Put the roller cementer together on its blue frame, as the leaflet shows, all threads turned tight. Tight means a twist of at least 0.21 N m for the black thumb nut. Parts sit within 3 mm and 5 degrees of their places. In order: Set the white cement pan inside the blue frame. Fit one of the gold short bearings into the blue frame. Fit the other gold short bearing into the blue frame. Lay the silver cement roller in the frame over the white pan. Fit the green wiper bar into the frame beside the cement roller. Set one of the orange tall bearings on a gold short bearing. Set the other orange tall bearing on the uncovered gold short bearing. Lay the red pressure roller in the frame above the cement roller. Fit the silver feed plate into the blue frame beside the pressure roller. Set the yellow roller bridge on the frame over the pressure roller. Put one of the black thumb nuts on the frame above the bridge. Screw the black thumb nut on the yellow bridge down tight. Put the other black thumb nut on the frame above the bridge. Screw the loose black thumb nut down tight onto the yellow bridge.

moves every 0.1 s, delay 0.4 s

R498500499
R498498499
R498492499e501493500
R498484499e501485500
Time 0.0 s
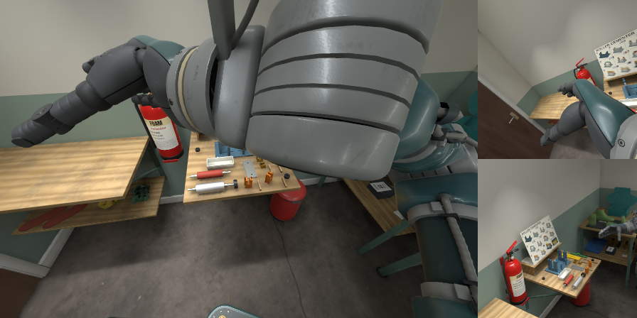C544 R458518287405527487484491598096t515488623i521606624m504606625r487607622l472604602e575547295 E516543

R498477499e501478500
R498473499e500475500
R499471499e500473499
R499473499e501475499
R499477499e501478500
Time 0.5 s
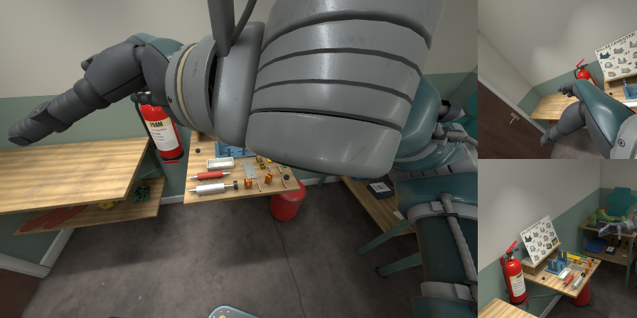C544 R457518287405527487484491598096t515488623i521606624m504606625r487607622l472604602e575545295 E516543

R498478499e501479500
R498479499e500479500
R498477499e500478500
R498479498e501479500
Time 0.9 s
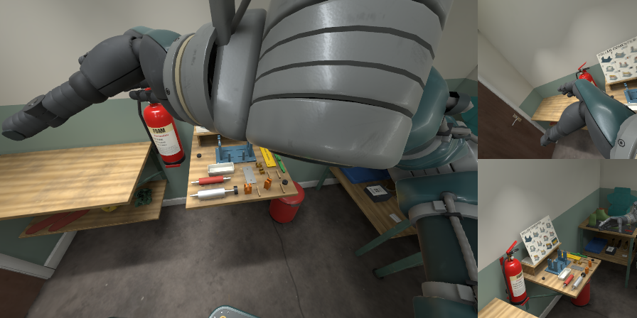C544 R458516288405527487484491598096t515488623i521606624m504606625r487607622l472604602e575544295 E516543

R498484499e502483500
R498492499
hold
hold
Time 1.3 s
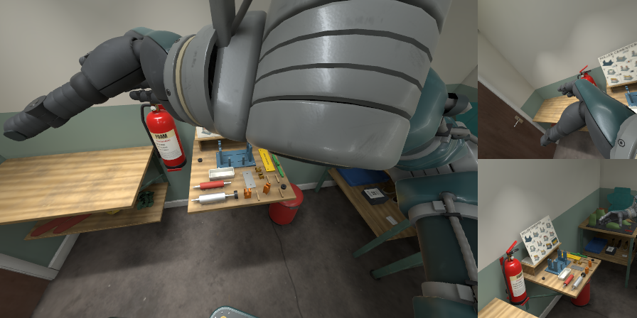C544 R458516288405527487484491598096t515488623i521606624m504606625r487607622l472604602e575544295 E516543

hold
hold
hold
B501501502
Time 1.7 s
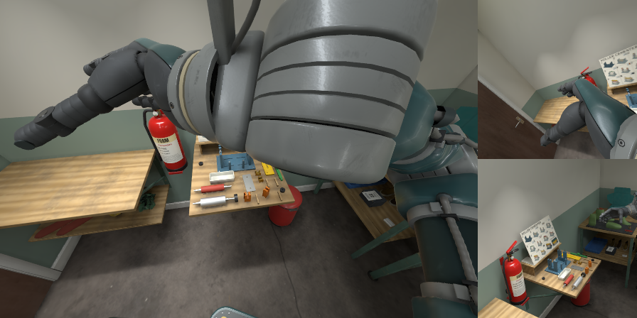C544 R458518287405527487484491598096t515488623i521606624m504606625r487607622l472604602e575547295 E516543

B507503508
B517507518
B528513529
B537518540
B543522548
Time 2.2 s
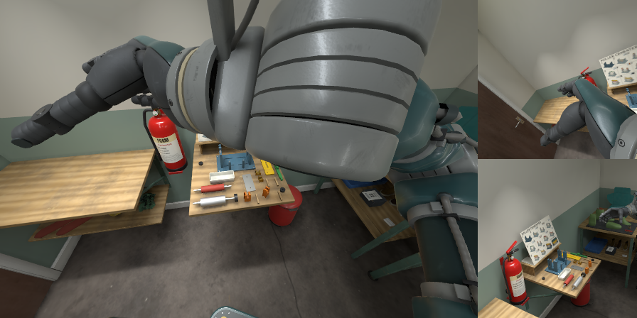C543 R457518287405527487484491598096t515488623i521606624m504606625r487607622l472604602e574547296 E516543

B548524554
B551525556
B551526557
B550525556
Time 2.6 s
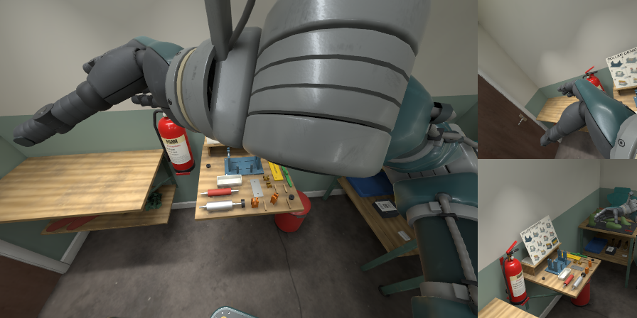C543 R457518288405527487484491598096t515488623i521606624m504606625r487607622l472604602e572547300 E516543

B546523553
B541520546
B534517538
B525512528
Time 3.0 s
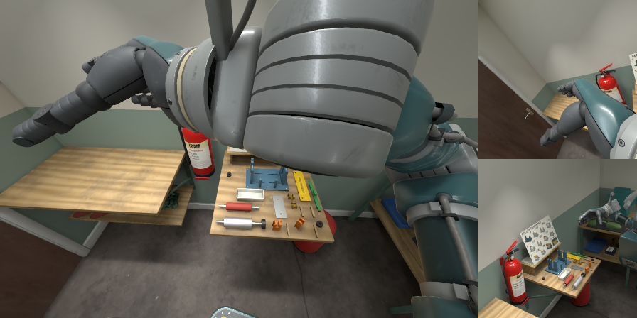C544 R457518288405527487484491598096t515488623i521606624m504606625r487607622l472604602e572547299 E516543

B515507517
hold
hold
hold
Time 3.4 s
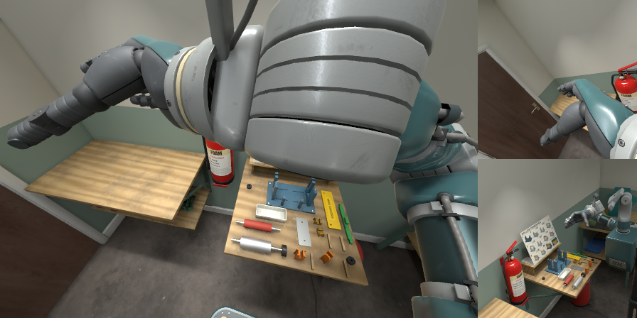C544 R457518287405527487484491598096t515488623i521606624m504606625r487607622l472604602e574546295 E516543

hold
hold
hold
hold
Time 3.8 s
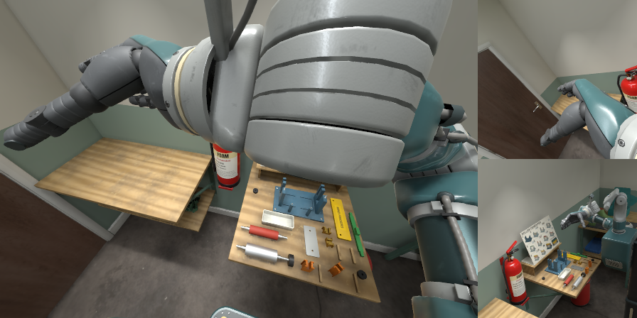C544 R457518287405527487484491598096t515488623i521606624m504606625r487607622l472604602e575546294 E516543

hold
hold
hold
hold
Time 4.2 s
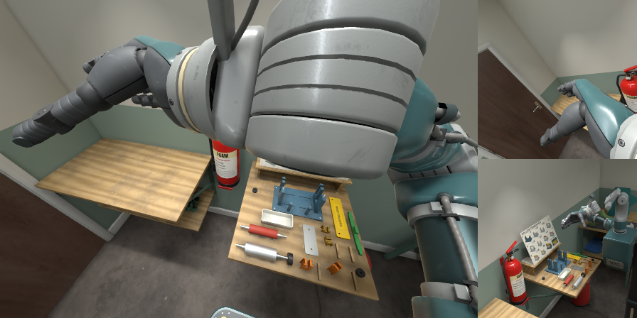C544 R457518288405527487484491598096t515488623i521606624m504606625r487607622l472604602e575547295 E516543

E488506
E461518
E427533
E399546
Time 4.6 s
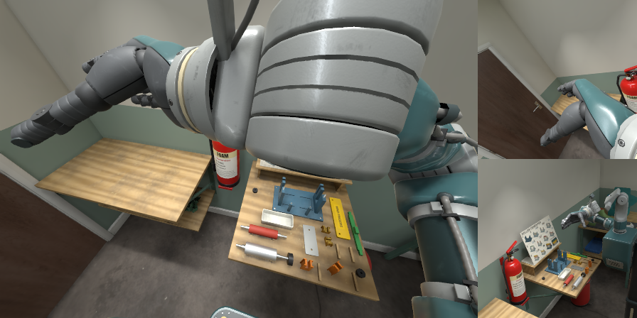C544 R458518287405527487484491598096t515488623i521606624m504606625r487607622l472604602e575547295 E516543

E387551
E397547
E426534
hold
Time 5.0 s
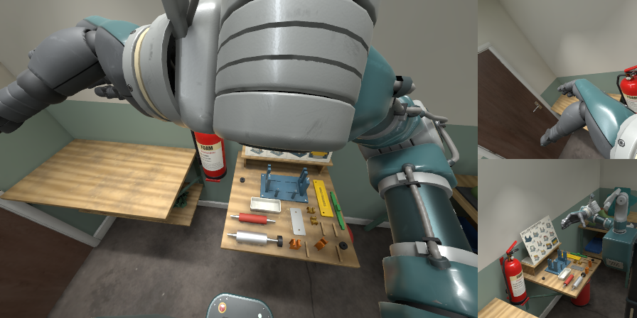C549 R445516278410527466463491592096t515488623i521606624m504606625r487607622l472604602e558544311 E503549

hold
hold
hold
hold
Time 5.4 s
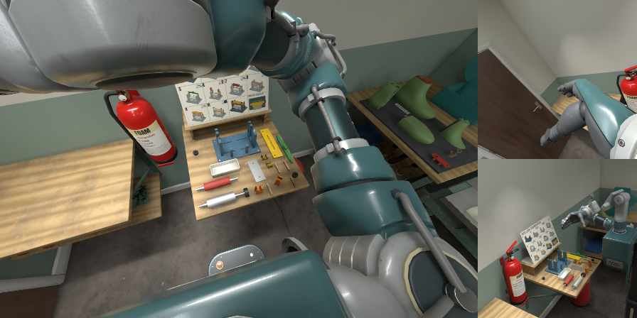C559 R432512258428527437432491573096t515488623i521606624m504606625r487607622l472604602e526541329 E482559

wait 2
R498502502501501500500
R495508514502504499500
R492518534505509497500e511520504
R489533557508514494500e519530505
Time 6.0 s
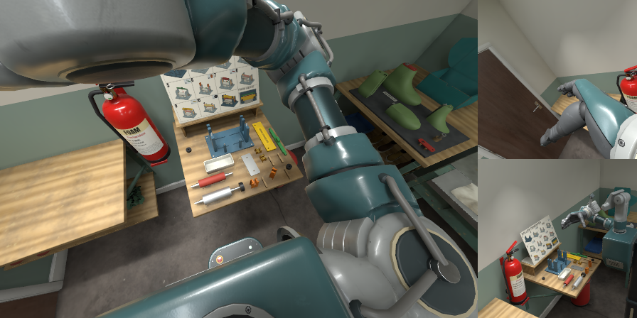C559 R431512257429527435431491572096t515488623i521606624m504606625r487607622l472604602e524541330 E481559

R490551578511518489500
R496571592514521483500e531546501
R507591598516522477500e534555497
R521610596517520470500e539557492
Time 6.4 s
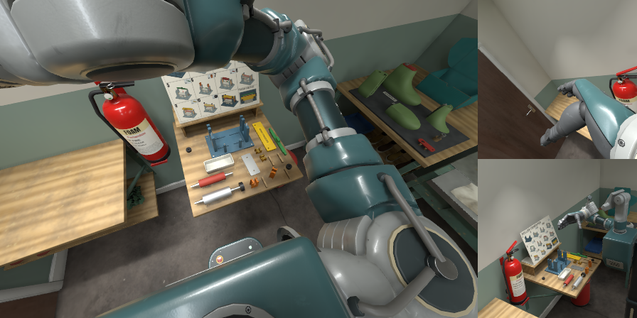C559 R428519270424534445439489578096t515488623i521606624m504606625r487607622l472604602e528547331 E481559

R537622589516518464500e545551487
R554628575514514460500e545547482
R566625557511510459500e543542478
R571614538508506460500e539534477
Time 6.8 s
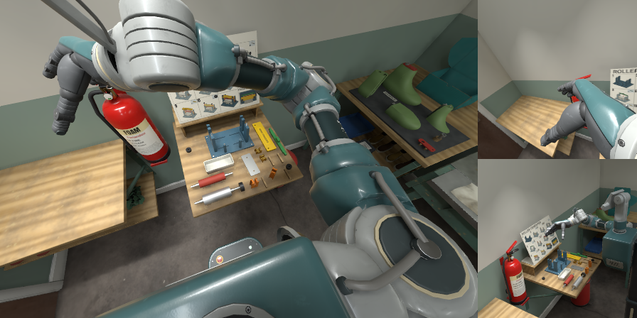C559 R430555310427564477459486590096t515488623i521606624m504606625r487607622l472604602e542567330 E481559

R568596522505503463500e533526479
R559574511502501470500e526517483
R543550504501500478500e518512487
R524526501500499488500e510505493
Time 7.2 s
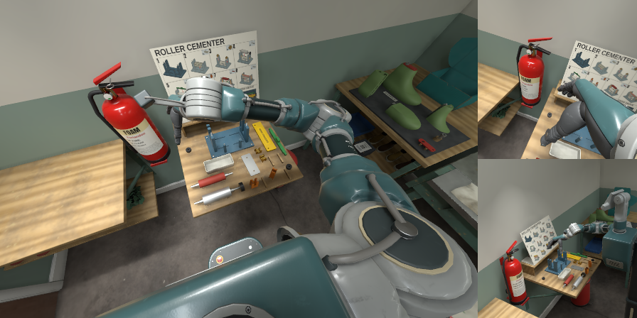C559 R456605336469595497466492594096t515488623i521606624m504606625r487607622l472604602e559584321 E481559

R508508499500500495500e503503497
Re501500500
hold
R498499499
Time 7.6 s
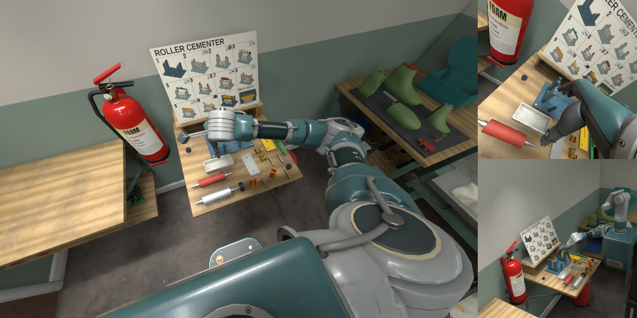C559 R476628339501600499464501593096t515488623i521606624m504606625r487607622l472604602e567590316 E481559

R499499499t500501501i500499501m500498500r500498500l500499501
R499488499t500507501i500493501m500493500r500493500l500495503
R499477499t500511501i500488501m500488500r500488500l500492504
R495491499t500510501i500487501m500488500r500488500l500492504
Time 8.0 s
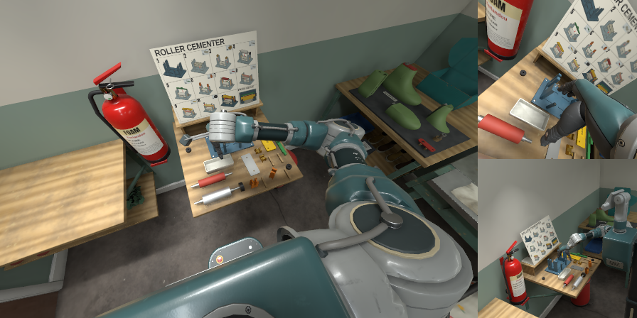C559 R476628339502600499465501594096t515488623i521606624m504606625r487607622l472604602e567590316 E481559

R491520500501499501500i500495500m500495500r500495500l501493503
R492544500t500505500i500496500m500495500r500495500l500499501
R496551500t500506500m500499500l500497501
R499547499t500501500i500499500r500499500l500498501e503516489
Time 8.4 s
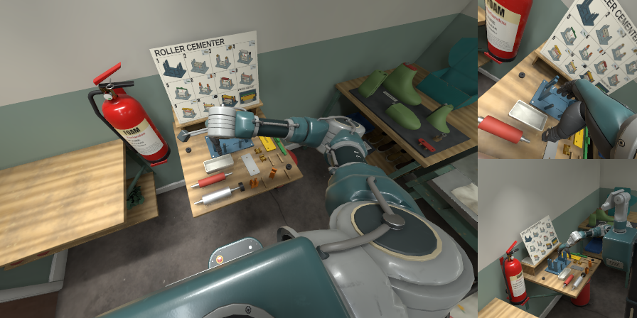C559 R476623340502600500465501594082t515498624i521594626m504595625r488595622l472597606e566588317 E481559

R499540499t500504500i500499500m500499500r500499500e502512491
R499530499t500499500m500498500e501509494
R500522498
R500511499t500499500
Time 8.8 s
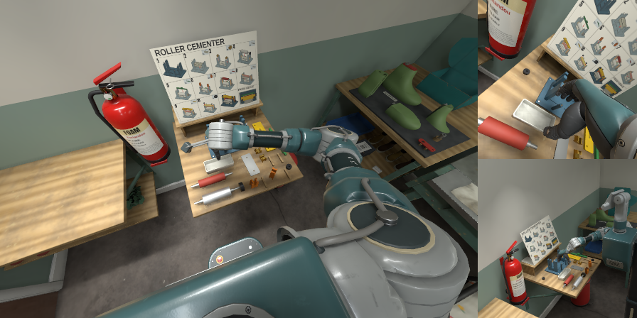C559 R474641340501600500464500593073t515504624i521590626m504592625r488591622l473591609e566596313 E481559

hold
R499500499
hold
hold
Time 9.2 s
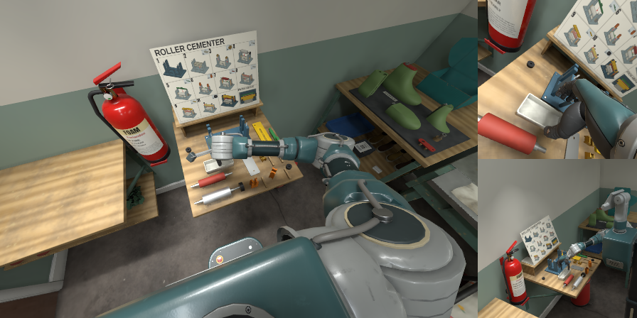C559 R474651340501600500464500593072t515503624i521590625m504590625r488591622l472592608e566599311 E481559

hold
hold
R499499498
R499499497
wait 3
R499510499
R499520499500500501500
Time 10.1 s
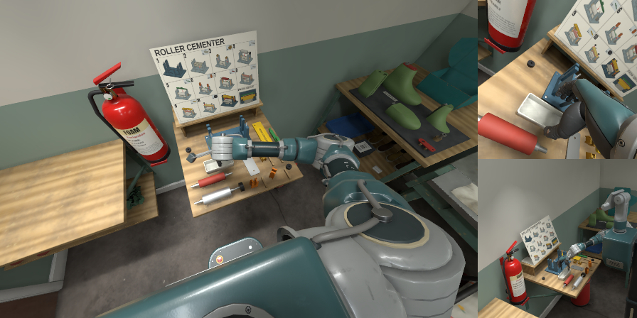C559 R473651340501600500464500593072t515503624i521590625m504590625r488591622l472592608e566599311 E481559

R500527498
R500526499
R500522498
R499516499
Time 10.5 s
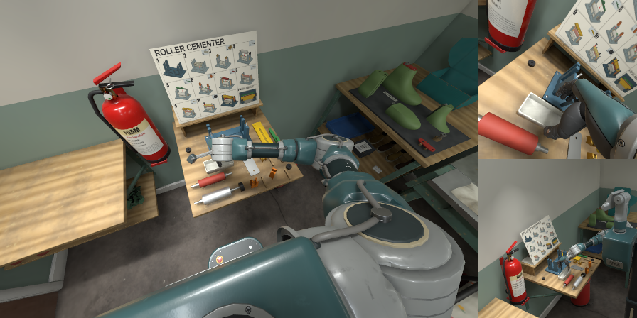C559 R473655340500600500464500593072t515503624i521590625m504590625r488591622l472592608e566600310 E481559

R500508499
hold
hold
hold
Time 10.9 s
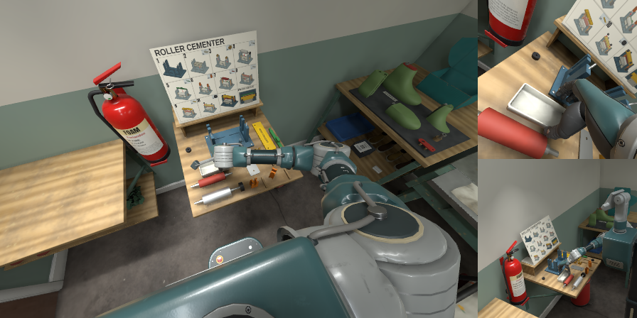C559 R473664339500600500464500593072t515503624i521590625m504590625r488591622l472592608e565604307 E481559

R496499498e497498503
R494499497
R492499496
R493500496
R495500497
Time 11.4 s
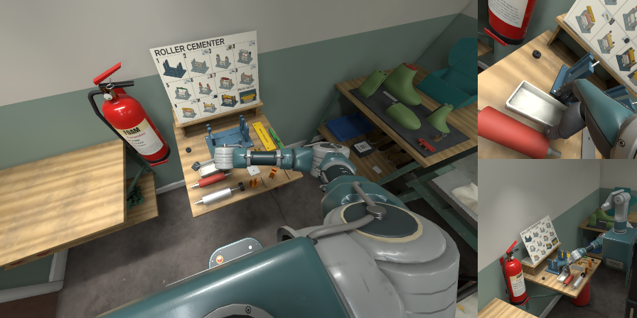C559 R473664339499600500464500593072t515503624i521590625m504590625r488591622l472592608e565604307 E481559

hold
hold
hold
hold
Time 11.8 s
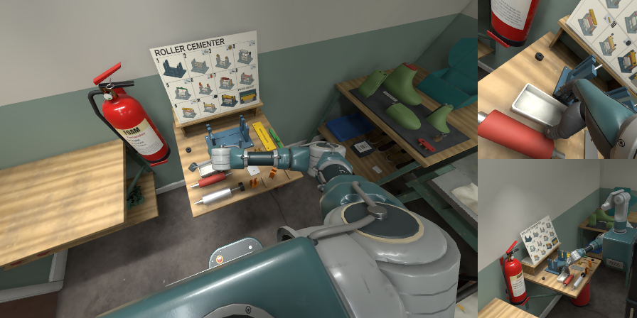C559 R471664338499600500464500593072t515503624i521590625m504590625r488591622l472592608e563604308 E481559

Rt500505500i500495500m500494500r500495500l500495501
Rt500511500i500489500m500489500r500489500l500490501
Rt500505500i500498500m500499500r500494500l500495501
Rt500510500i500496500m500498500r500495500l500496500
Rt500515498i500494499m500497499l500497500
Rt501516498i500492499
Rt500516498i500491499m500494499l500497500
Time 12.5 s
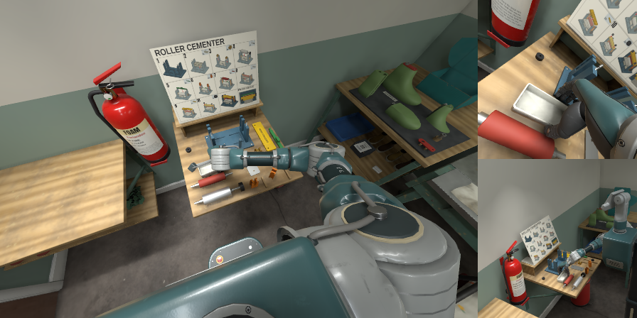C559 R471664339499600500464500593059t515509624i521583626m504583625r488584622l472585609e563604308 E481559

Rm500494499l500497500
Rm500494500
Rt499514499
Ri500492500m500495500
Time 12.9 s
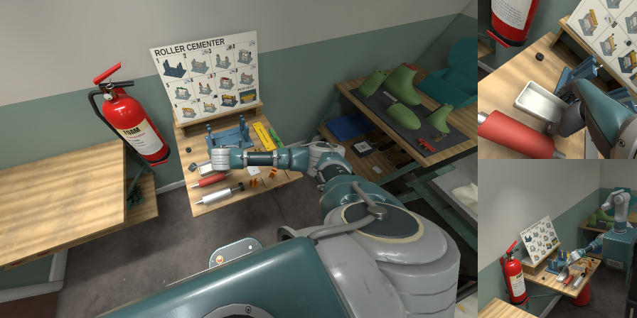C559 R471664339500600500464500593054t516514624i521582625m504583625r487583622l472581609e563604308 E481559

Rt499512499i500493500
Rt500512499i500494500m500496500
R499498499t500511499
R499489499t500510499i500495500
R499478499m500497499
R500464499
R500455500e503483511
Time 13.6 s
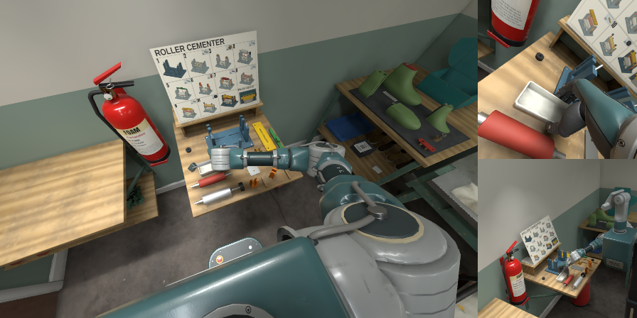C559 R471664339500600500464500593054t516513625i521581626m504582626r487583622l472579609e563604308 E481559

R500447502e502479514
R501446505e502477515
R503445508
R505446512
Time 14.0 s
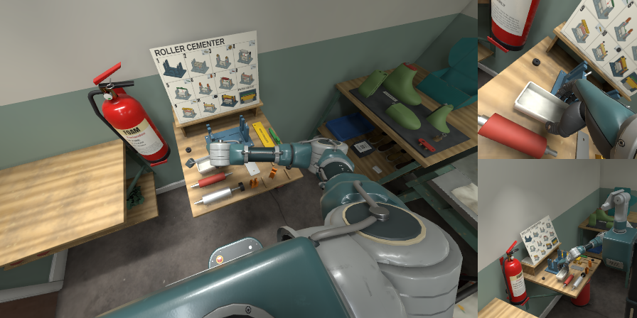C559 R471652339499600500464500593054t516513625i521581626m504582625r487583622l472579609e564601311 E481559

R508448517
R510451523
R514458531
R517467537e511477505
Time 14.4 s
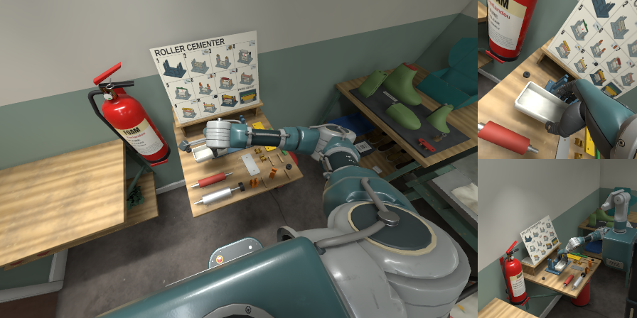C559 R472630342500600500464500593054t516513625i521581626m504582625r487583622l472579609e564591316 E481559

R520483543e513483501
R520499545e512491498
R519520542e510501495
R516532536
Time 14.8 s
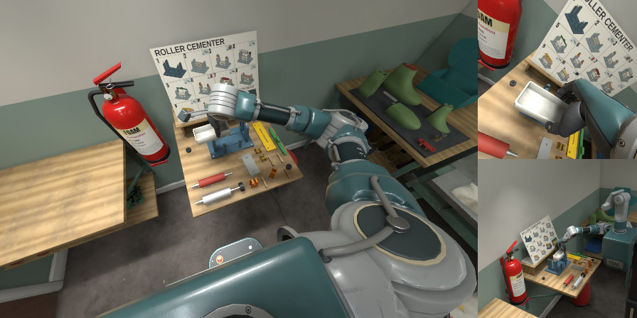C559 R478614354500600500464500593054t516513625i521582626m504583625r487583622l472579609e568582319 E481559

R512541525
R508543516
R504540508
R502533503
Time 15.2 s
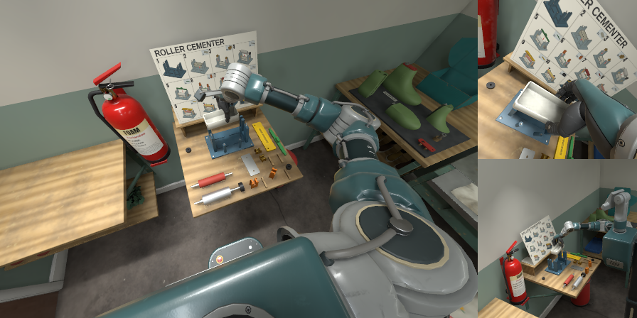C559 R485619372500600500464500593054t516513625i521582626m504583625r487583622l472579609e571581318 E481559

R501523501
R500516499
hold
R499503498
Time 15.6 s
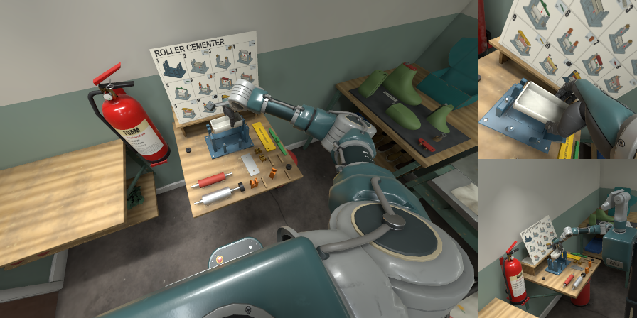C559 R488635377500600500464500593054t516513625i521582626m504583625r487583622l472579609e571587315 E481559

hold
hold
R499500499501502501500
R500503499501504503500
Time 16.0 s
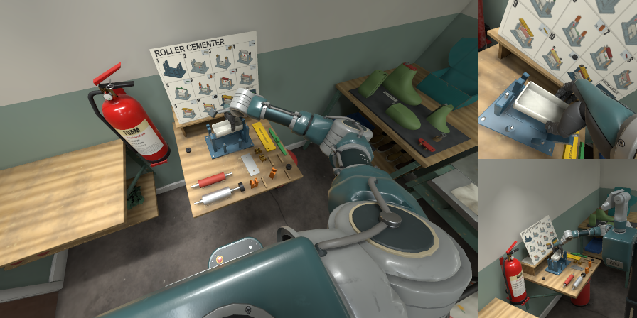C559 R488639377500600500464500593054t516513625i521582626m504583625r487583622l472579609e571589315 E481559

R500512499
R500521499e499506498
R499529499
R500530499
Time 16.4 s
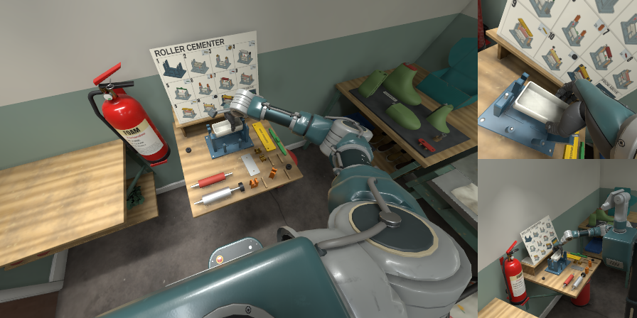C559 R488640377498600501466499594054t516513625i521582626m504583625r487583622l472579609e571590314 E481559

R500528498
R500524498
R499518499500500500500
R500513499
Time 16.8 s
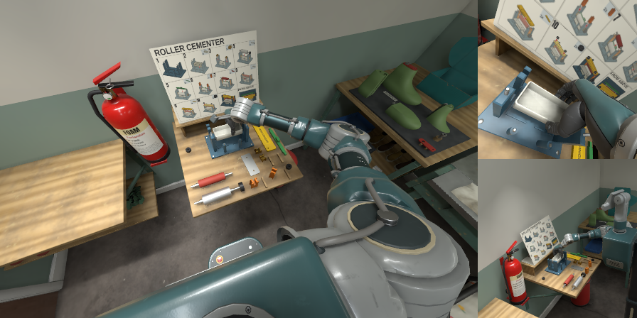C559 R488650377497600501467499594054t516513625i521582626m504583625r487583622l472579609e570593313 E481559

R500506499
hold
hold
R499500499
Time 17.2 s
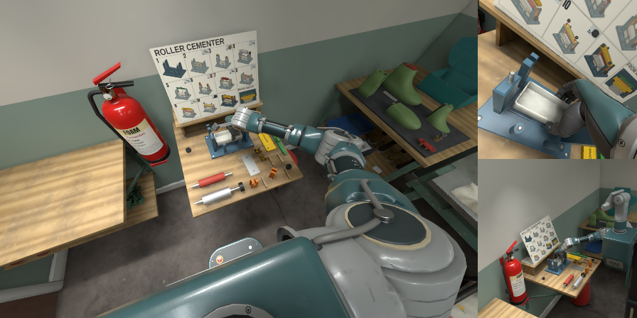C559 R488658377497600500467499594054t516513625i521582626m504583625r487583622l472579609e568596311 E481559

R499502499
R499503499
R499504498t499511498i499494499
R499504498
R499504498
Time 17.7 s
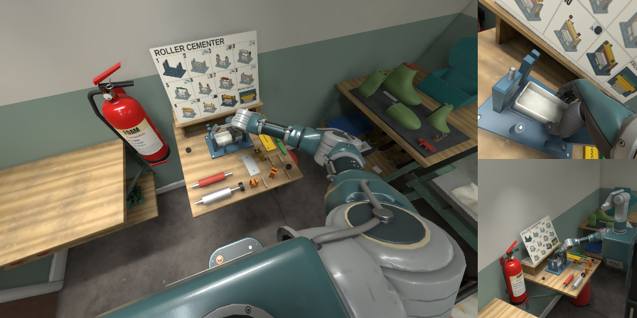C559 R488659377497600500467499595054t516513625i521582626m504583625r487583622l472579609e568597311 E481559

Rt499511499
Rm500496500
R500499499
hold
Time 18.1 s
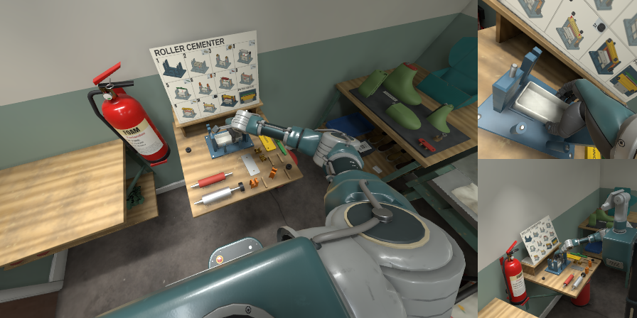C559 R488661377497600500467499595054t515513624i520581625m504582625r487583622l472579609e567597311 E481559

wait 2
Rt500508500i500496500m500498500r500499500
Rt500503500i500499500m500499500
Rt500499500i500501500m500501500r500501500l500501500
Rt500499500i500501500m500501500r500502500l500502500
Rt500498500i500502500m500502500r500503500l500503500
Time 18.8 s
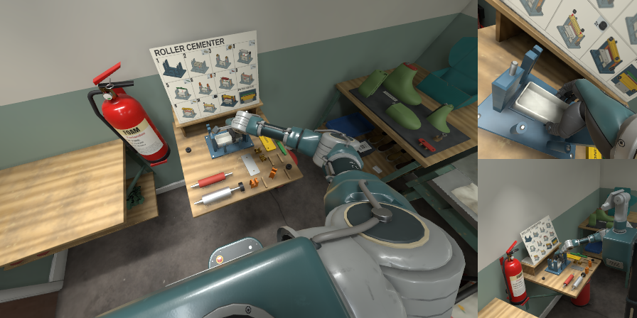C559 R488661377497600500467499595054t515513624i520581625m504582626r487583622l472579609e568597311 E481559

Rt500498500i500503500m500503500r500503500l500503500
Rt500494500i500506500m500506500r500506500l500507500
Rt500493500i500507500m500506500r500506500l500508499
Rr500504500l501507499
Rr500501500
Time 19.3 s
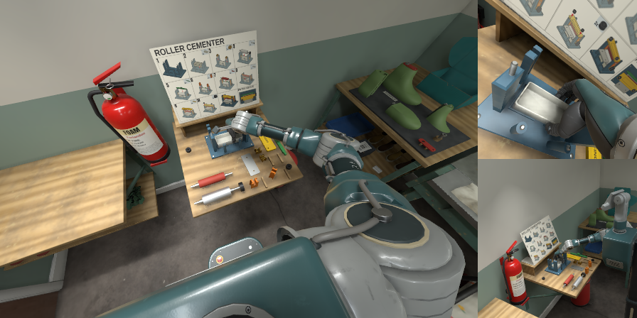C559 R488661377497600500467499595058t515510624i520583625m504584626r487585622l472581609e568597311 E481559

R499498499
R499487499l500501500
R499474499
R500461498l499502500e507483507
